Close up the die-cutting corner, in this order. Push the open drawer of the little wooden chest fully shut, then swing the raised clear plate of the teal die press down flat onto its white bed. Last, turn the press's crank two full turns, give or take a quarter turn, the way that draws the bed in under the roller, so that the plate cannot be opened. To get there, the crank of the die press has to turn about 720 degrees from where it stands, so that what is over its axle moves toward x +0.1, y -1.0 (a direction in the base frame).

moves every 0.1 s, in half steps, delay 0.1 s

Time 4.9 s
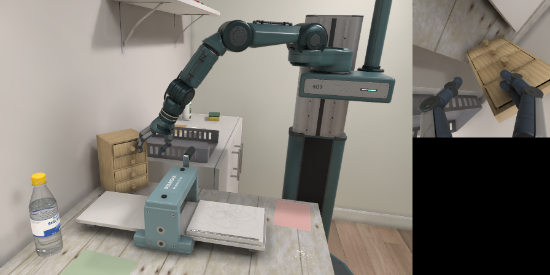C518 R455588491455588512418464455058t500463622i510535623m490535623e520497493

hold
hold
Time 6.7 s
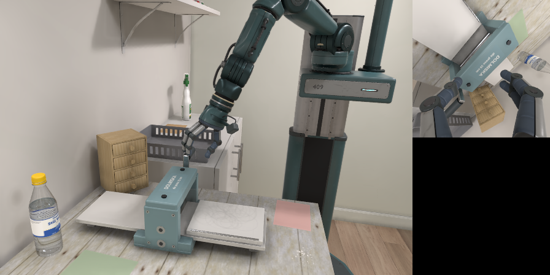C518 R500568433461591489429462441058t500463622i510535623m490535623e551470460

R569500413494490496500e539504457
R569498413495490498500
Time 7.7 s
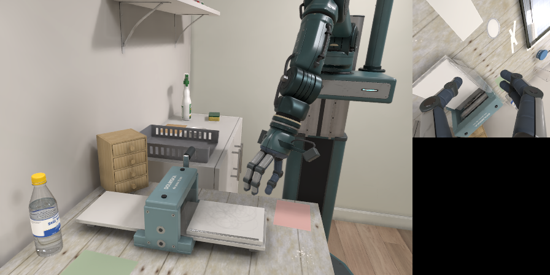C518 R532572394468592475437460433058t500463622i510535623m490535623e569477442

hold
hold
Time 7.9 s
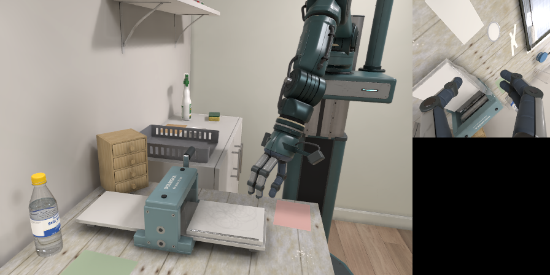C518 R533573394468592475437460433058t500463622i510535623m490535623e569477442

hold
hold
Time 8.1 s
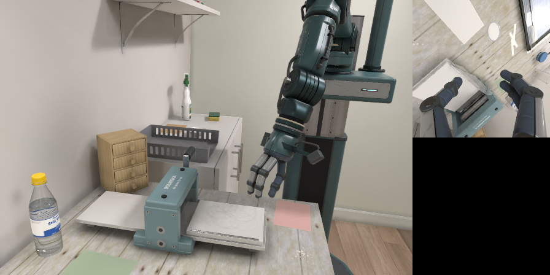C518 R532573394468592475437460433058t500463622i510535623m490535623e569477442

hold
R497500503
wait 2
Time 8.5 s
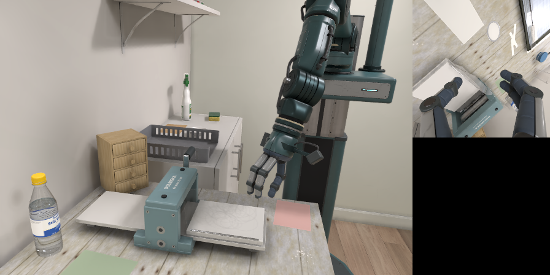C518 R532573394468592475437460433058t500463622i510535623m490535623e569478442

hold
R501518508t500502500i500498500m500498500
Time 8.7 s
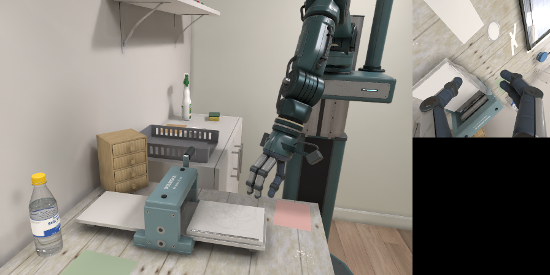C518 R532573394468592475437460433058t500463622i510535623m490535623e569478442

R503536514t500510499i500493500m500493500
R507540517498500501500t500507500
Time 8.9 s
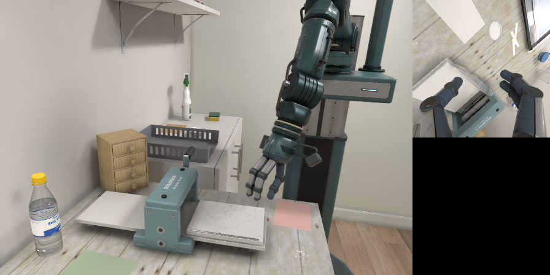C518 R532577395468592475437460433054t500466622i510534623m490534623e569480441

R508536521t500504500i500497500m500497500
R510526531t500515497i500488498m500488498
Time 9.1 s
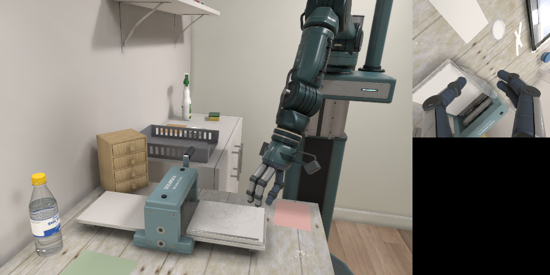C518 R533580397468591475437460433046t500470622i510530623m490530623e569481441

R511516539498502501500t500503500i500497500m500497500
R514508546t500504500i500495500m500501500
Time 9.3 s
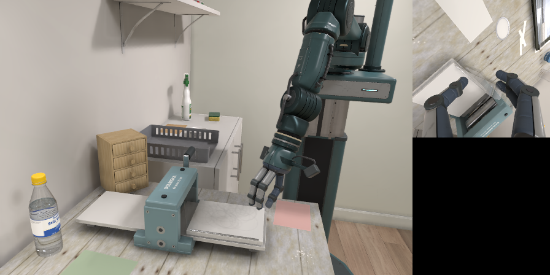C518 R534582400468591474437459434036t500476621i510526623m490527623e571483441

R514504553498504501500t500505499i500496499m500495499
R512504558497506503500t500517494i500487497m500486497
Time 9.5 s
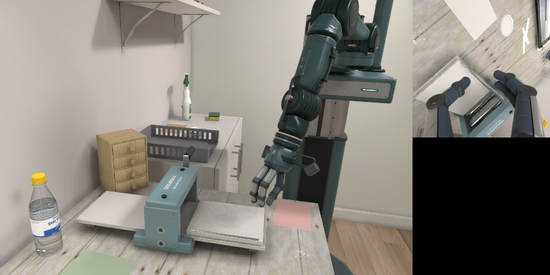C518 R536583406467591474437459435034t500477622i510524623m490528623e576484446

R512508560497506503500t500523491i500482495m500480495
R512514560496506501500t500494502i500502501m500500501
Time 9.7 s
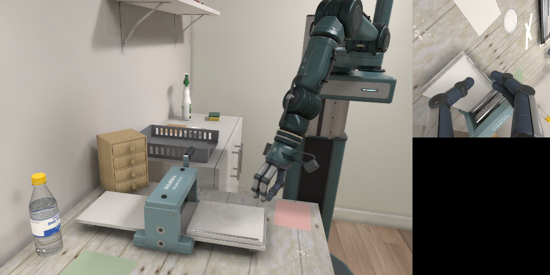C518 R537584410466590473436457436019t500486619i510518621m490520621e578485448

R510522558496506501500t500486505
R508532555496506501500t500481506m500509503
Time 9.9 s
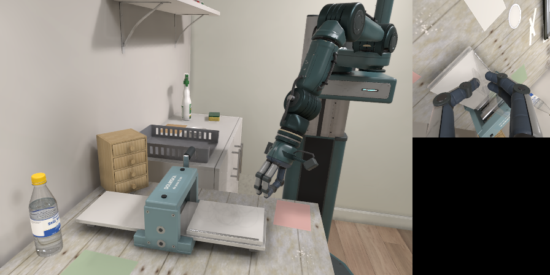C518 R539586418465590472435456439021t500483620i510518622m490519622e583489456

R508538548499506503500t500491502m500504501
R507544540499506503500
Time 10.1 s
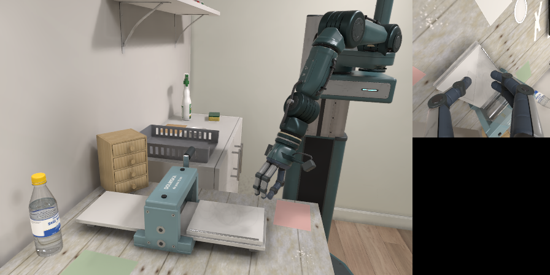C518 R540590423464589472434455440034t500475623i510522623m490523623e586493460

R506548536496506501500
R505550530496506501500t500501500
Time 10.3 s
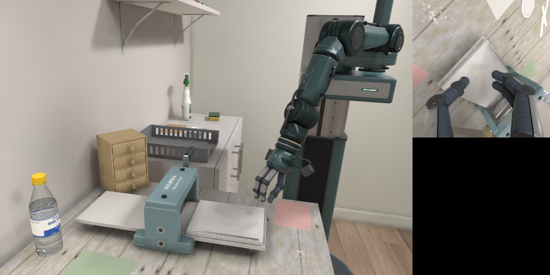C518 R540594425463589472433454442034t500474623i510522623m490523623e587496462

R504548522497506503500t500502500
R503544514
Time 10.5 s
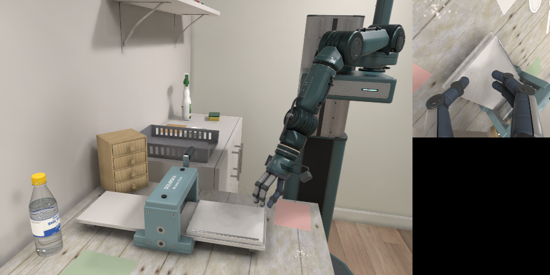C518 R541600428462588472432453444034t500474623i510522623m490523623e589502465

R502538510498502501500
R502532506t500502499
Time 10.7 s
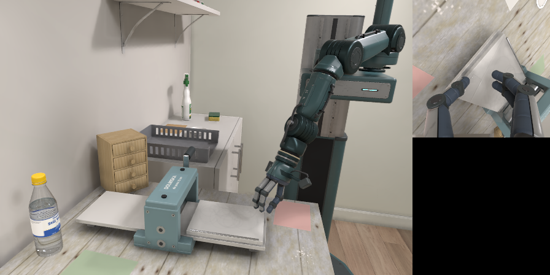C518 R542604430461588472432452445033t500475623i510522623m490523623e591508467

R504524500
R508518499
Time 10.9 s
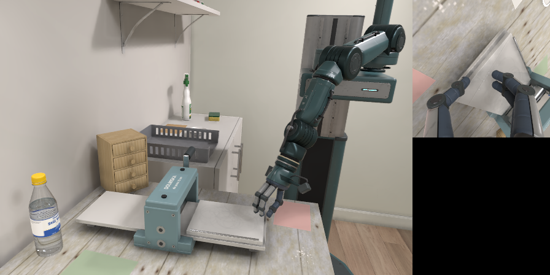C518 R542608430461588472432452445032t500476622i510522623m490523623e592513468

R511516500
R513512499
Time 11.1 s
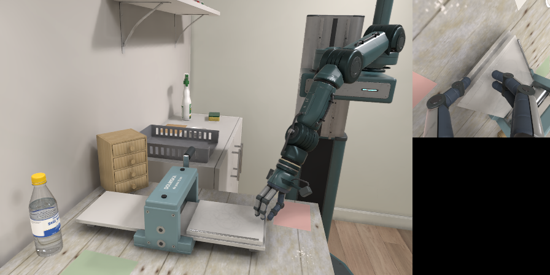C518 R543610429461588472432452445032t500476622i510522623m490523623e593515468

R513508499t500500501
hold
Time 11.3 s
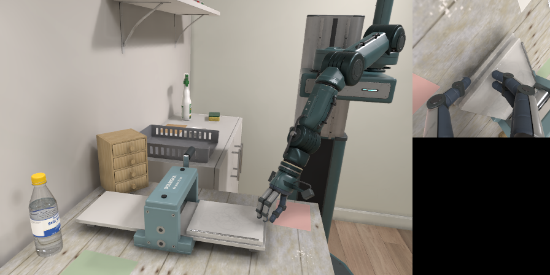C518 R545611429461587472432452445032t500477622i510522623m490523623e594516468

R503500501t500499500
hold
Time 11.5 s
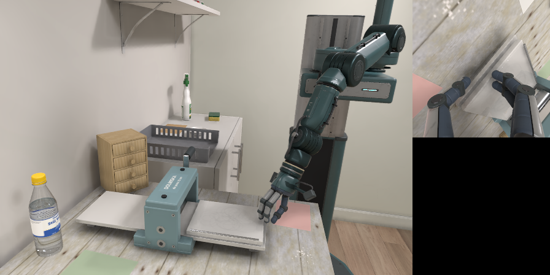C518 R545611429461587472432452445032t500476622i510522623m490523623e594516468

hold
R500476511505494496500t500496500i500505500m500504500
R498450522509488490500t500488500i500513500m500512500
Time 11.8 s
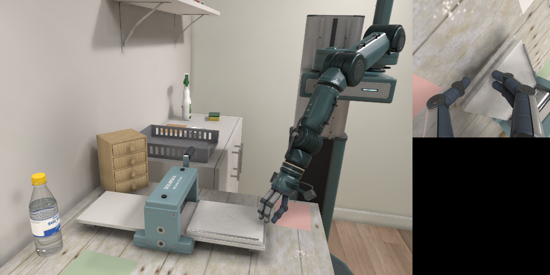C518 R546611429461588472432452444033t500476622i510523623m490523623e593513468

R478432537505488485500
R457426549498490484500
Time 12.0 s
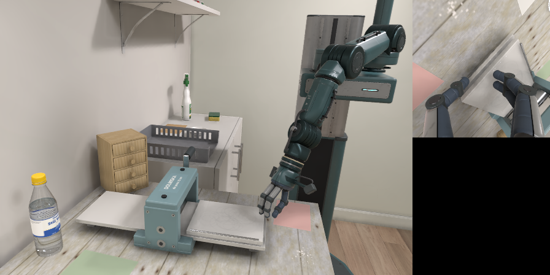C518 R545604432466590473433457440045t500470622i510529623m490529623e587503467

R439432564488494481500i500504500
R430444574480498482500e410438554
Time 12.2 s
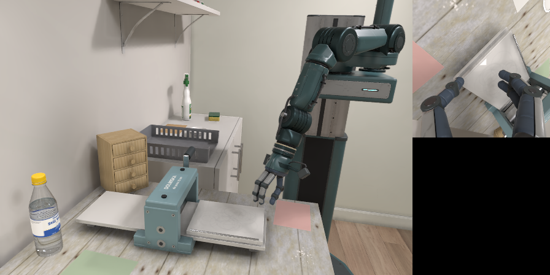C518 R541599436470591472433459438054t500465622i510534623m490534623e583497468

R426454580473504487500
R427456584470506490500
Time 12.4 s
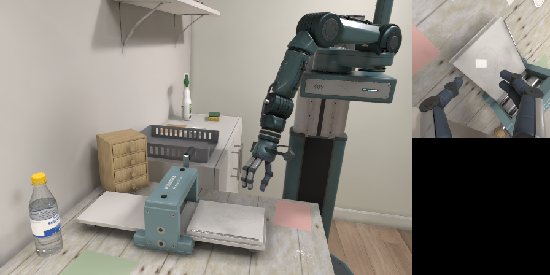C518 R532591445477590463430459442056t500464622i510535623m490535623e569489477

R427458582466506496500
R424460581467508502500
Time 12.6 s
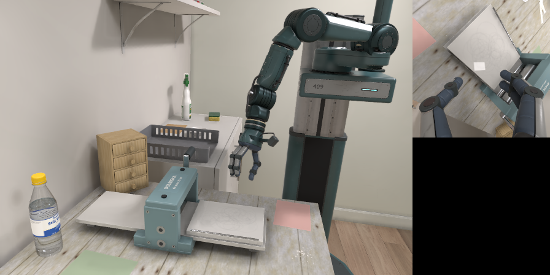C518 R527588451479587456428456447056t500464622i510535623m490535623e565488481

R423462579469508510500
R422466575472506517500
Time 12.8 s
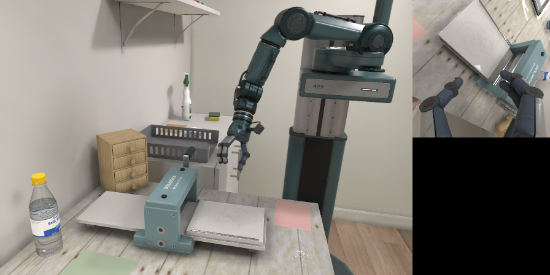C518 R516582462476579444427447457056t500464622i510535623m490535623e558488494

R416476567480502525500e481536557
R414490555488500530500
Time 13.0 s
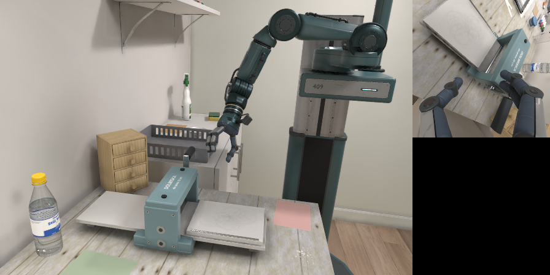C518 R508579469469572437430439464056t500464622i510535623m490535623e555491501

R426500535496498529500
R443506520500498523500
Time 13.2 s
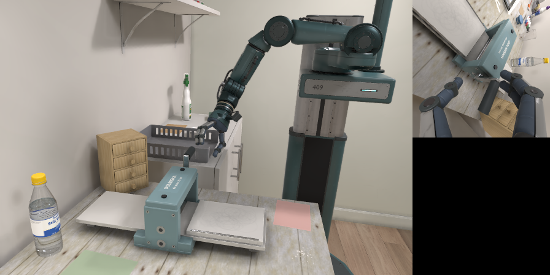C518 R499578474462566435438430465057t500464622i510535623m490535623e553496503

R469506510
R490502502500500504500
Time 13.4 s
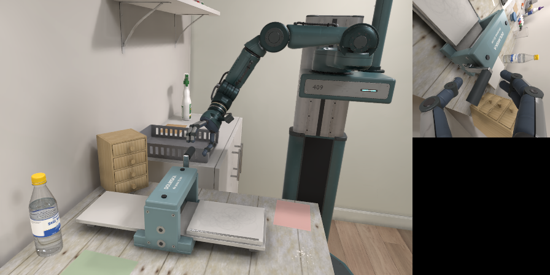C518 R494579476459564435442426464057t500464622i510535623m490535623e552497504

hold
R503498501
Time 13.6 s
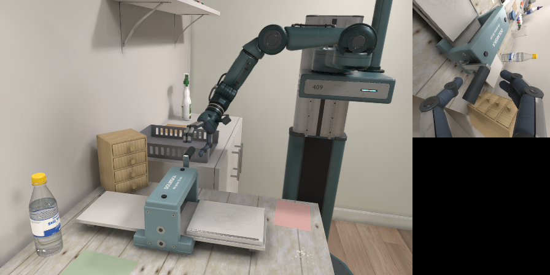C518 R493579476458563435444425464057t500464622i510535623m490535623e552499504

hold
hold
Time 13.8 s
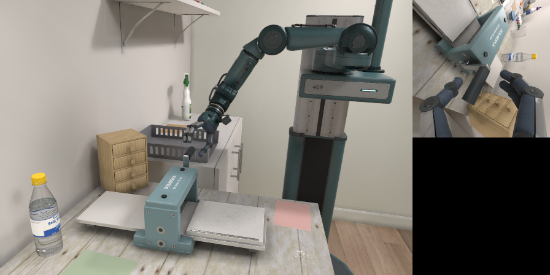C518 R493579476458563435444425465057t500464622i510535623m490535623e552498504

hold
R502500499
hold
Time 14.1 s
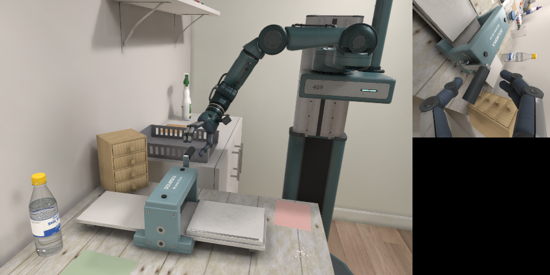C518 R493579476458563435444425465057t500464622i510535623m490535623e552498504

hold
hold
R486490503
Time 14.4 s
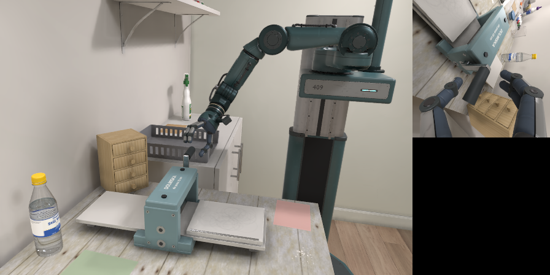C518 R493579476458563435444425465057t500464622i510535623m490535623e552498504

R471482507
R452484510
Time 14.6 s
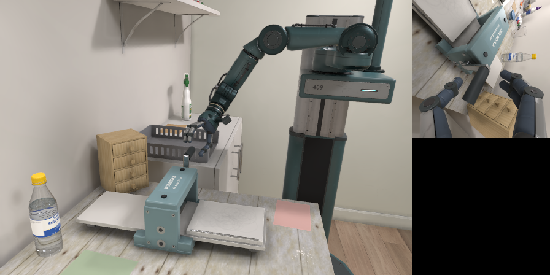C518 R491578476458563435444425465057t500464622i510535623m490535623e550498504

R440492512
R429508515
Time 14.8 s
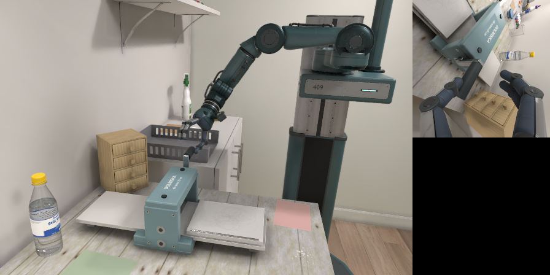C518 R486576477458563435444425465058t500463622i510535623m490535623e546499504

R423526517
R429546517
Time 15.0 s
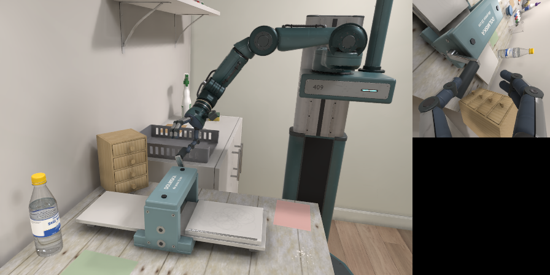C518 R478578478458563435443426464058t500462622i510535623m490535623e540503505

R441560514t500502500
R459574510e473582513
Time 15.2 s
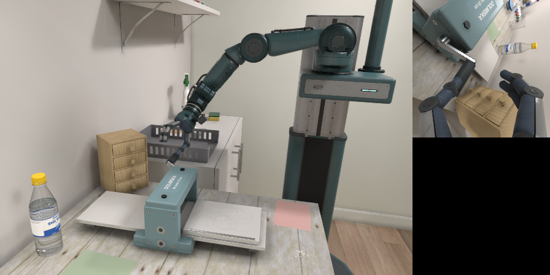C518 R472582479458563435443426464058t500463622i510535623m490535623e537507506

R474582506
R494588502t500499501
